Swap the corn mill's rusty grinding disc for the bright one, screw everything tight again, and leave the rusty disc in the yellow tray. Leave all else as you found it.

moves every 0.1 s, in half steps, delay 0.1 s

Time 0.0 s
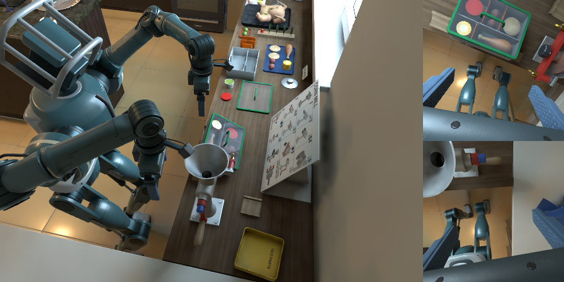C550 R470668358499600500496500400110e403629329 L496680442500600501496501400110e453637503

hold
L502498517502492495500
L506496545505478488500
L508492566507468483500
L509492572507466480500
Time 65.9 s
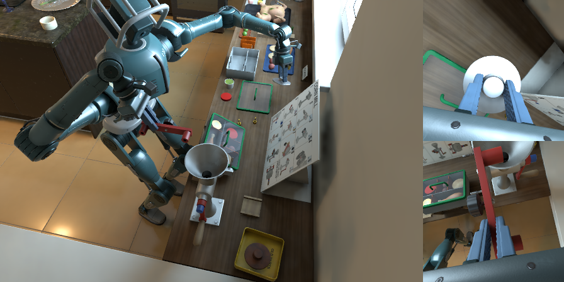C550 R463666401540591493480501402010e385659381 L585726531513595472524470408031e522680597

L433460402475490516500
L434464404476490515500
L433464402476490515500
L431466401476490518500e509496484
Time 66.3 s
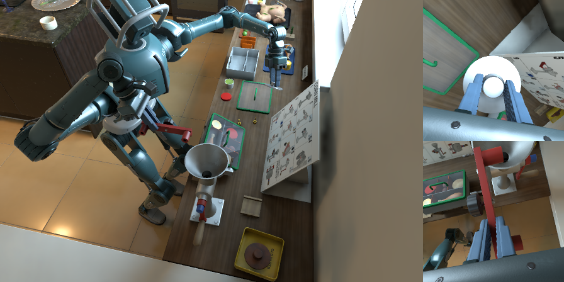C550 R463666401540591493480501402010e385659381 L571718511505590457536459416031e523680594

L432468403475490516500e510492481
L433472405475490516500e510494481
L432474403475490516500
L432476403475488516500
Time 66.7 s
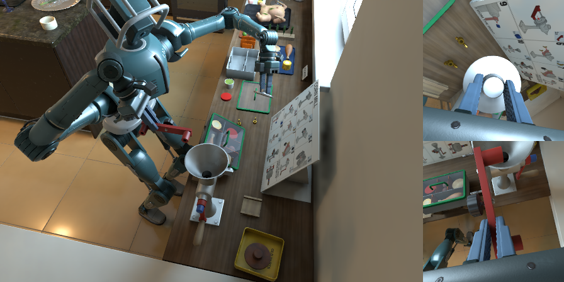C550 R463666401540591493480501402010e385659381 L556712491498582442547450427031e526679589

L431480401476488515500
L431482401476490515500
L432482403475490516500
L432486403475490516500e517502452
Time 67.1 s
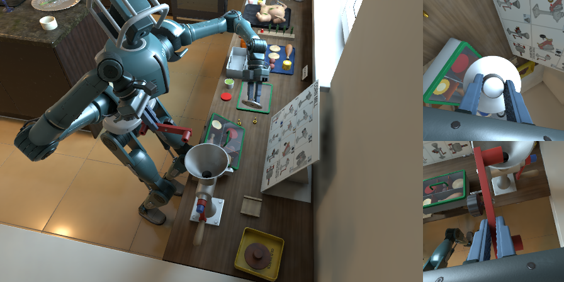C550 R463666401540591493480501402010e385659381 L543709473495572431557446439031e528680584

L432490403475488516500e517502448
L432496403475488516500e516500441
L434500404475488516500
L436504403476490515500
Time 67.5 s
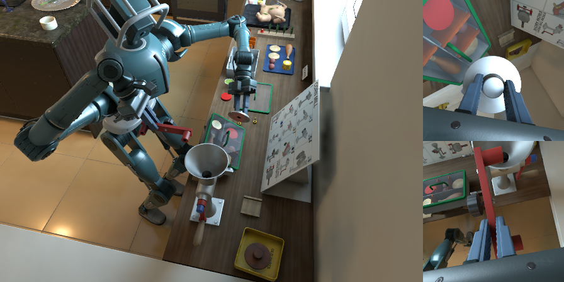C550 R463666401540591493480501402010e385659381 L528707453493558419569444454031e532681573

L436506403476490515500
L438512402475488516500
L441514400474488514500
L451514397474488514500
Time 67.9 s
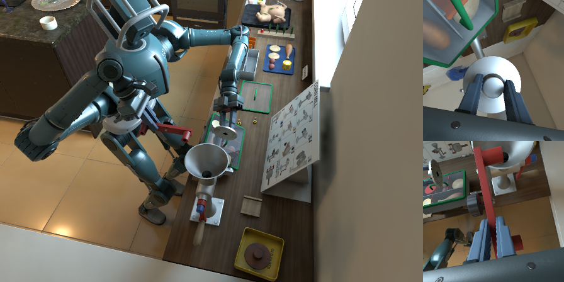C550 R463666401540591493480501402010e385660381 L513709430493541409579447470031e534691551

L463510397476490515500
L477506415485494510500
L486500437492496502500
L495498466
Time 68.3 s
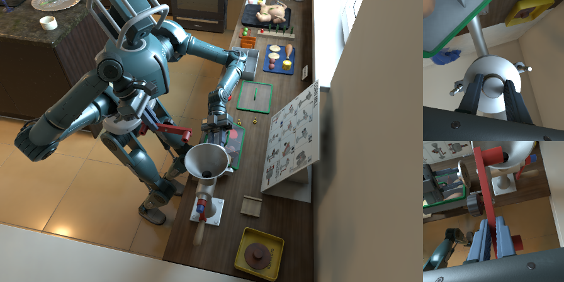C550 R463666401540591493480501402010e385660381 L505711413495529404585451480031e530704537

hold
L504498500
hold
L502500499
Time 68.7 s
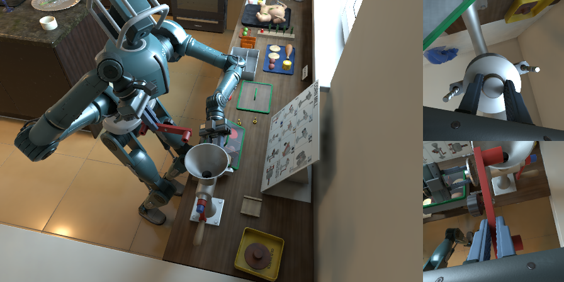C550 R463666401540591493480501402010e385660381 L504711408496528404585450482031e528705533

L500506500
L501510497
L499506489
L496500480
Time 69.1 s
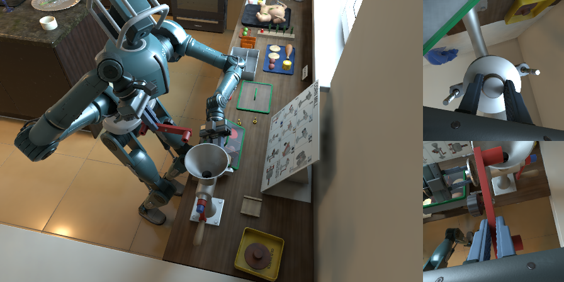C550 R463666401540591493480501402010e385660381 L505712408496528404585450482031e528706533

L492498477
L497498481
L497498486
hold
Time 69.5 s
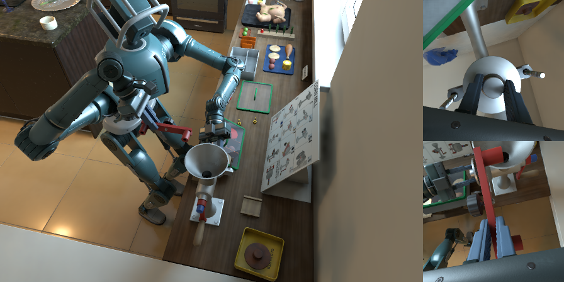C550 R463666402540591493480501402010e385660381 L504712405496528404585450482031e527706530

hold
L497498486500500509500
L497498486503500526500
L497498486506500536500e501480490
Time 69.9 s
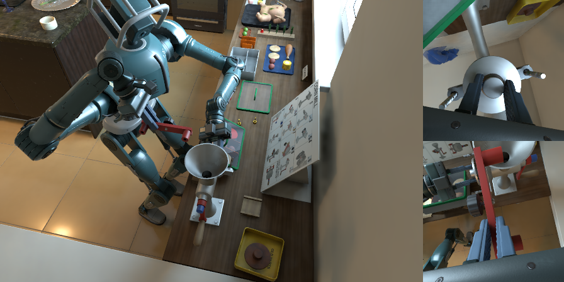C550 R463666402540591492480501402010e385660381 L504712405494529404587454481031e527706530

L497498486506500540500
L497498486508500539500
L497496486506500540500
L497496486507498542500
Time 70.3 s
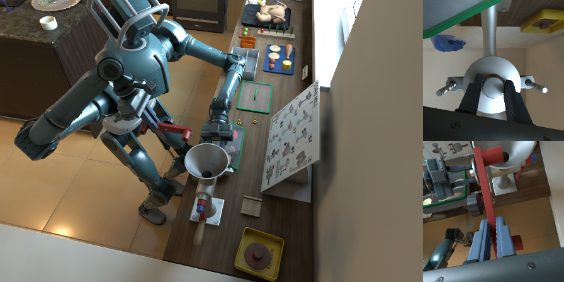C550 R463666402540591492480501402010e385659381 L504712405485532407596481478031e528702530

L497496486507498542500
L501500497498500492500
L501500497494500476500
hold
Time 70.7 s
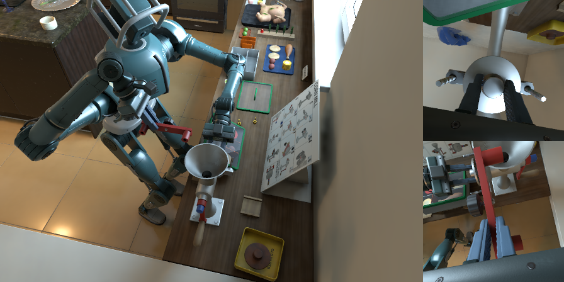C550 R463666401540591493480501402010e385659381 L504712405482532407597490478031e528701530

hold
hold
hold
L501500506
L501500511
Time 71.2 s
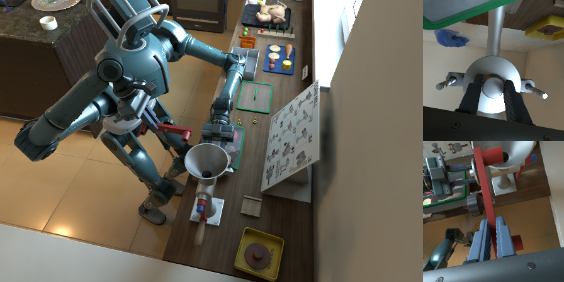C550 R463666401540591493480501402010e385659381 L504712405482532407597489478031e529701530

L501498511
hold
hold
hold
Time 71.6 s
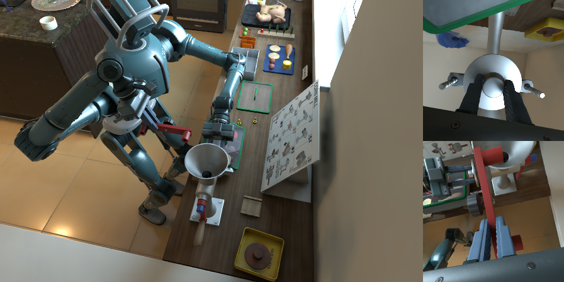C550 R463666401540591493480501402010e385660381 L504713407483533407597489478030e529701531

L499496494484502504500
L498494488470502507500
L499496485475500504500
L497496486
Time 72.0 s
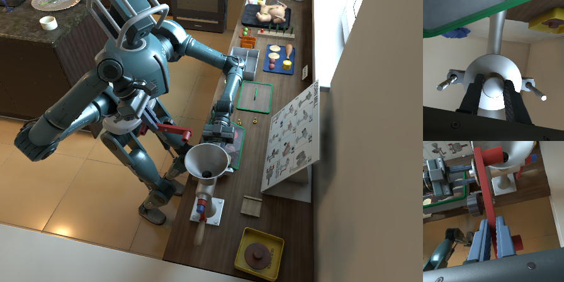C550 R463666401540591493480501402010e385660381 L504712405481519404597489479030e527708532

L497496486
hold
hold
L498496488500500509500
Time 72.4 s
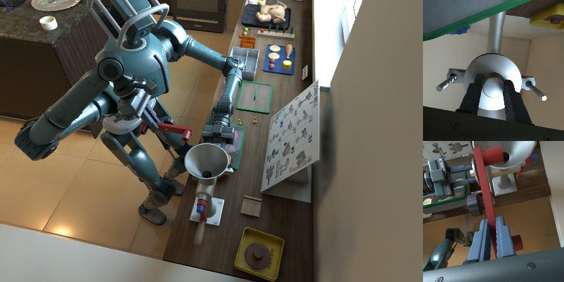C550 R463666402540591492480501402010e385659381 L503712405481519404597489478030e527708532

L497496486503500523500
L497496486506498533500
L498498496507500535500e501492493
L500498504506500536500
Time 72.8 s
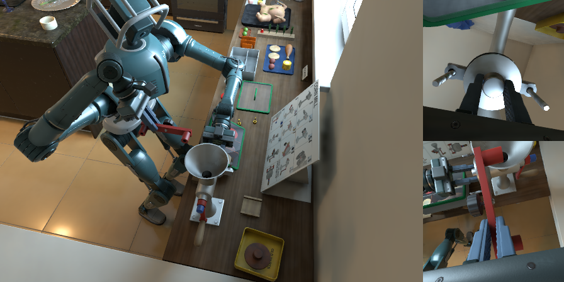C550 R463666401540591493480501402010e385659381 L503712403478519404597506479030e527707530

L500498504506500536500
L499498503507500537500
L496498502508502536500
L496500502508502536500
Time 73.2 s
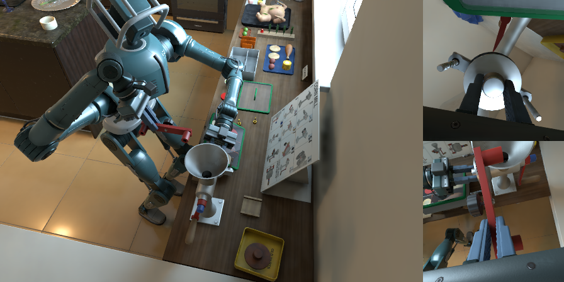C550 R463666401540591493480501402010e385660381 L503712403473517405592532479030e527708530

L498500501507500537500
L498498501507500537500
L498500501507500537500
L498500501507500537500
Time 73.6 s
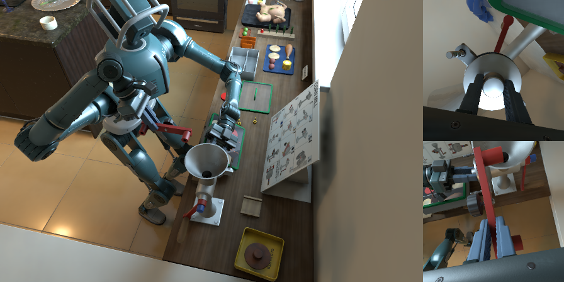C550 R463666401540591493480501402010e385660381 L503712403468515407581556482030e525712530

L500498500498500496500
hold
hold
hold
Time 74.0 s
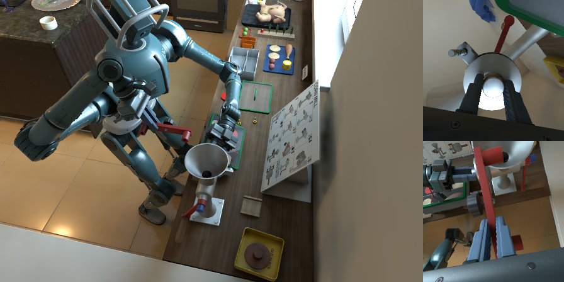C550 R463666401540591493480501402010e385660381 L503712403468515407580557481030e525713529

hold
hold
L501498497496500484500
L500498496494498467500
L499498494492498459500
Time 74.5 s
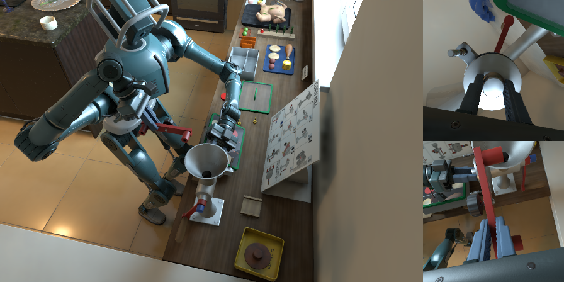C550 R463666401540591493480501402010e385660381 L503712403468515406582554481030e525713529

L501498493490500460500
L501498493491500462500
L501498493492498464500
L500496496494500476500
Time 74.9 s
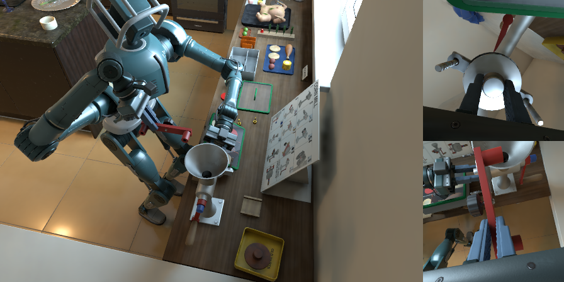C550 R463666401540591493480501402010e385660381 L503712401474518405594527479030e526707529

L499498494
hold
hold
hold
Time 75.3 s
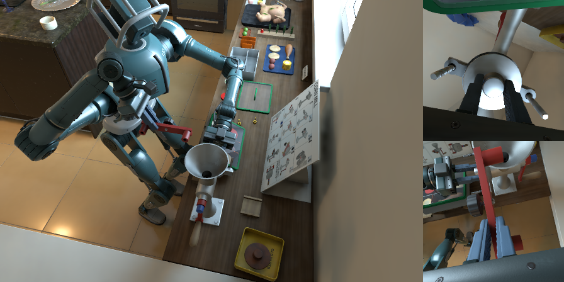C550 R463666402540591493480501402010e385660381 L503712401476519405596516478030e527705528

hold
hold
L500500500
hold
hold
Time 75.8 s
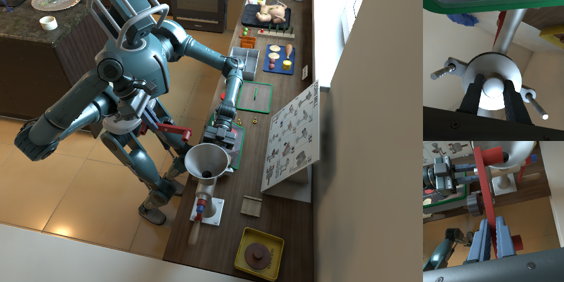C550 R463666401540591493480501402010e385660381 L503712401475518405596516478030e527705528

L499498498
L500498500
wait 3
L500500500500500500522
hold
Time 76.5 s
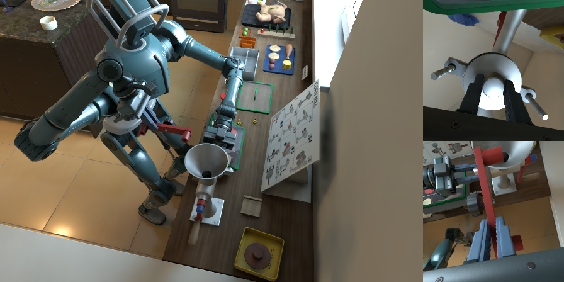C550 R463666401540591493480501402010e385660381 L503712401475518405596517478030e527705528

hold
hold
hold
hold
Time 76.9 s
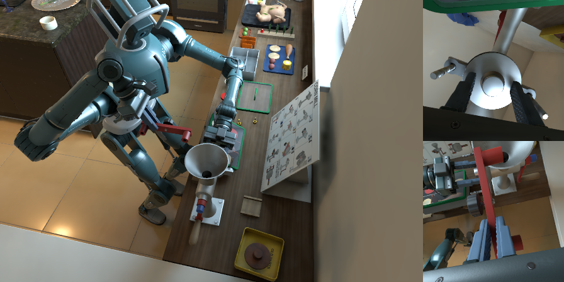C550 R463666401540591493480501402010e385660381 L503712401475518405596516478052e527705528

R501498502 L499500503
R521502518 L505496527502500499500
R544506540 L514490556503502496500
R565518561 L523490585507508492500
R570530571 L528498603510516485500
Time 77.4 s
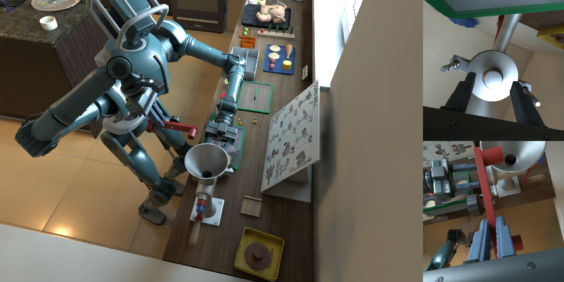C550 R469667406540591493480501402010e387656382 L505711409475520405596515478052e529705534

R568550570 L531506613515522478500
R565564565e556464511 L531512615519526476500
R563578554e560476506 L532516614521530472500
R560584545 L533522616522534470500
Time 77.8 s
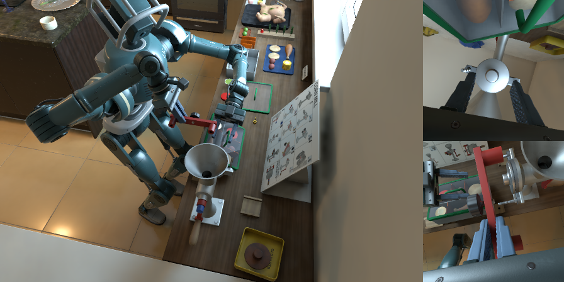C550 R485681421540591492480500402010e401644385 L513713435464538415593502462052e532703556

R556590536 L534526613523536467500
R552594529 L533528612527536465500
R550596516 L534532605528538464500
R546594505e563512498 L534534600528538464500
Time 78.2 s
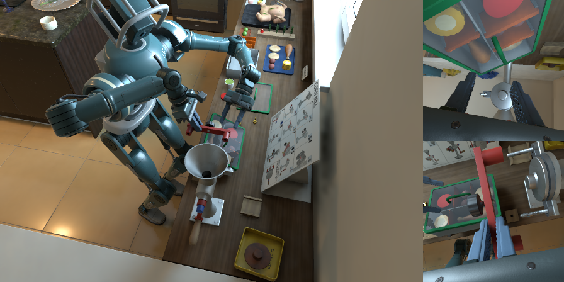C550 R494698427540591492480500402010e411641387 L519718455458558430581490443052e532700566

R532574487 L531538595528538464500
R517548473 L530540589527538462500
R507522476 L528544581527538462500
L527546576527536462500
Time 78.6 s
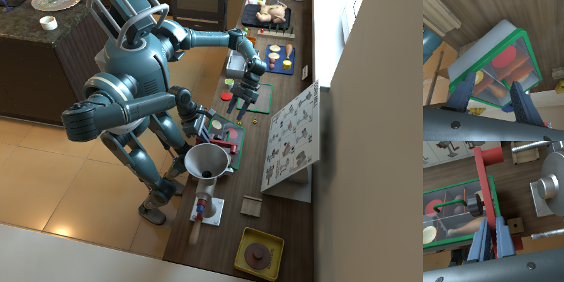C550 R500712424540591493480501402010e419645385 L527727475462582458556484419052e532694572

L526552570528536464500
L524556562528536464500
R499498498 L520560550528536464500e503484494
L517562541527536462500e504490486
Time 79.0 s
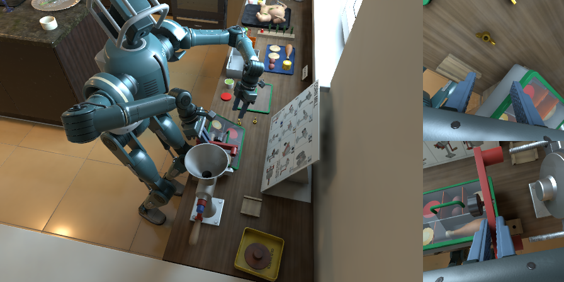C550 R500712424540591492480501402010e419646385 L532739488479596483530490405052e532691572

L515560528525534466500e505498479
L511558517522530470500
L507540508515518481500
L501516502507508492500
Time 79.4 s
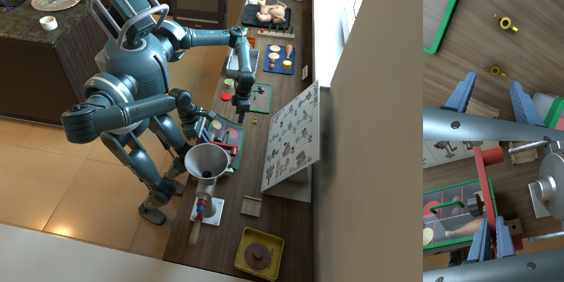C550 R500712424540591492480501402010e419646385 L534749493497600500509500400052e533691569

hold
hold
L500500500
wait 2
L498502501
hold
L500502500
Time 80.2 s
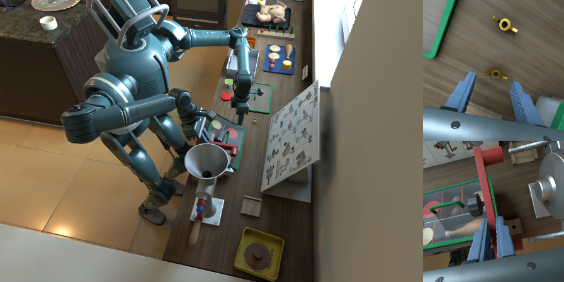C550 R500712424540591492480501402010e419646385 L534750493498600501508501400052e533692568

hold
hold
R499498494 L504520498500498500500
R498498488 L505540497
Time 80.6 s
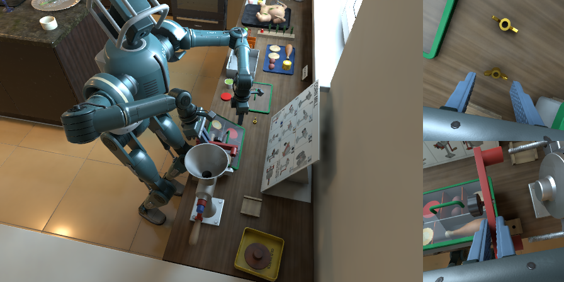C550 R500712424540591492480501402010e419646385 L534751493498600501508501400052e533692568

R499498485 L504546498500498500500
R498498488 L501536497
R498498488 L500522500
R496498488
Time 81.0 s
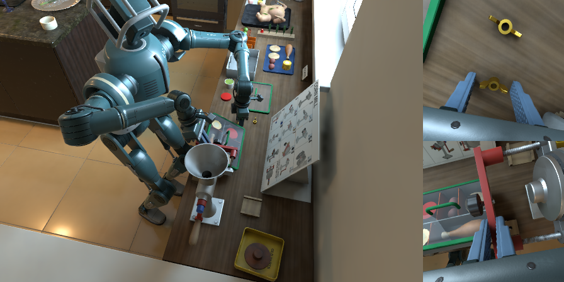C550 R500712421540591493480501402010e417647384 L535759492498600501509501400051e533695567

R498500492
hold
R502498499
L500506500503500501460
L500506500503500501460
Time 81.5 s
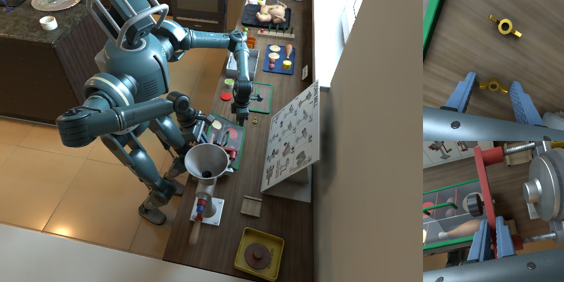C550 R499712419540591492480501402010e416648383 L535759492499600500509500400052e532696567

L499506503503500501460
L499506507503500501460
hold
hold
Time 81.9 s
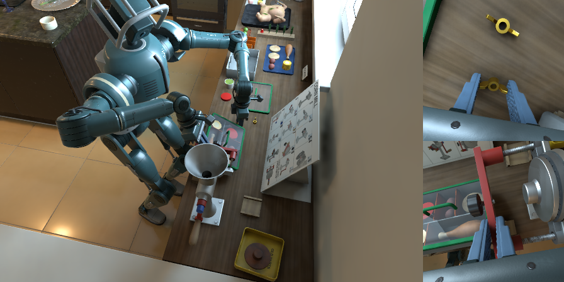C550 R500712419540591492480501402010e416648383 L535759492499600500509500400039e533696567

hold
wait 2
R496498484
R493498465
R491498455
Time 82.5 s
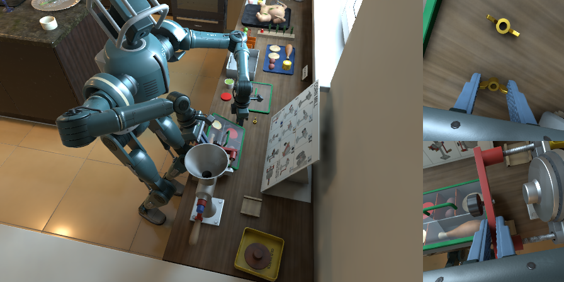C550 R499712418540591492480501402010e415648383 L535759492499600500509500400039e533696567

R491498455
R493498463
R495498473
R498498488
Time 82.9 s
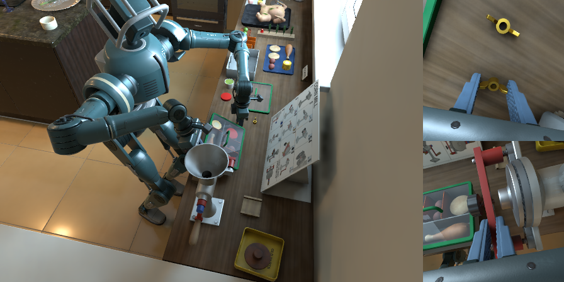C550 R497712409540591493480501402010e408653380 L535759492499600500509500400039e533696567

R499498494
hold
hold
R500500500500500500500
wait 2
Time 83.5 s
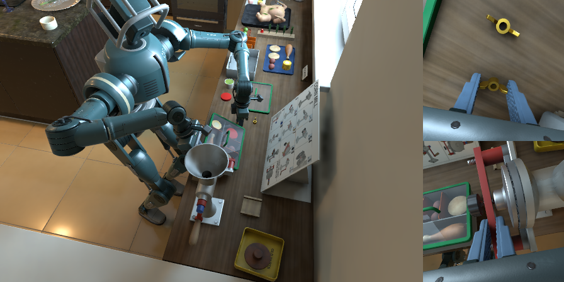C550 R497712409540591493480501402010e408653380 L535759492499600500509500400039e533696567

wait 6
R500500500500500500511
hold
hold
hold
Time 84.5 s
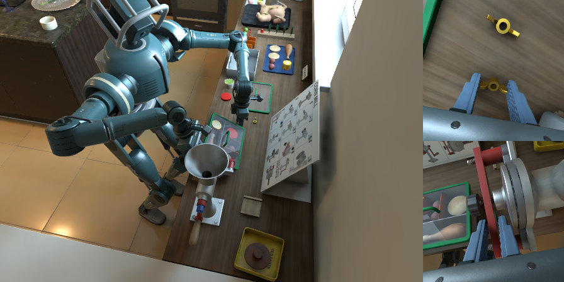C550 R497712408540591493480501402021e408653380 L535759492499600500509500400039e533696567

R494484501 L498488501495500503500
R480454502498502501500 L499456494482500505500
R458434498498502501539 L498424476466500505500
R433436486 L495408457454500507500
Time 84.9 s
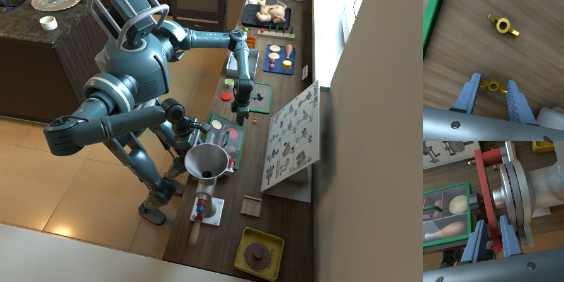C550 R496708408540591493480501402021e406652380 L535755491497600495509495401039e532695570

R417456468 L492408439446502509500
R407480450500500500500 L490412423441502509500
R402498441 L489420413441502509500
R401506440 L489424404443502508500
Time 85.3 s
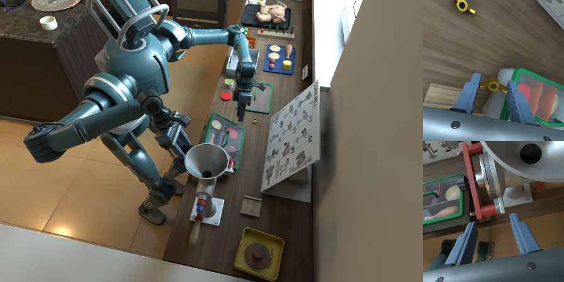C550 R480698403541591492480501402053e389662379 L533737480491591459509460409039e530694577

R410512446 L490432397443502508500
R423518458 L490440389443500508500
R445516470 L487452384443502508500e502542453
R472510486 L483464380443502508500e499550444
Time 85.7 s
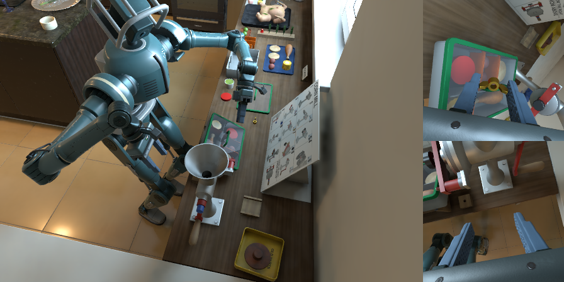C550 R460700392541591493480501402060e377693380 L530720455485563424513425436039e531702570

L480474379444502510500
L478480380446500509500
L477484383447500508500
L478488387449500507500
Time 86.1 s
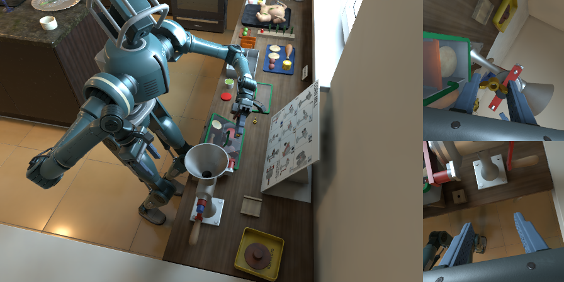C550 R458701391540591492480501402060e376694380 L526714431480527406518407469039e528716554

L481492401458502507500
L482496421471500505500
L486498449483500502500
L492500477
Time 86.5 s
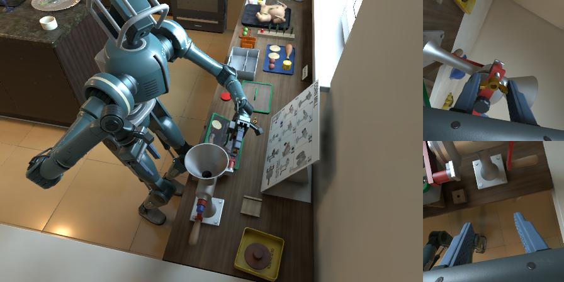C550 R458701391540591492480501402060e376694380 L523712413479502402522403493039e520727540

L499500494
L500500500500500500500
hold
L497498499
L498494496
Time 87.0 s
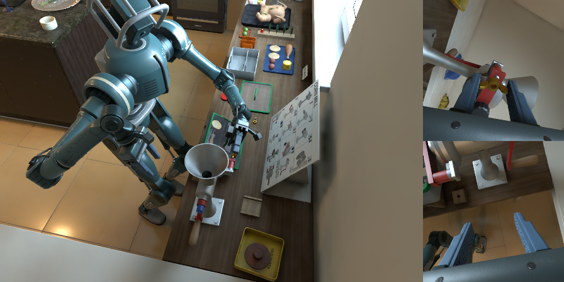C550 R458701391540591492480501402060e376694380 L522712410479499402522403496039e518729536

L497490495
L496490493
L495494491
L497498490
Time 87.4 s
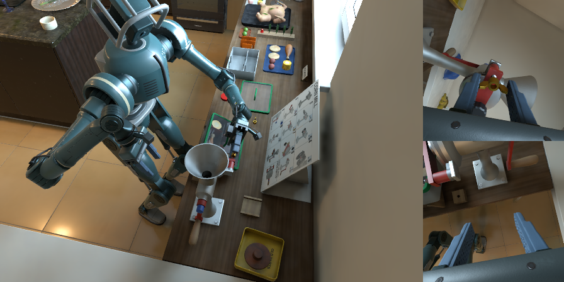C550 R458701391540591492480501402060e376694380 L521710409479499402522403496039e519727535

L496500488
L496500488
L498502488
L499500489
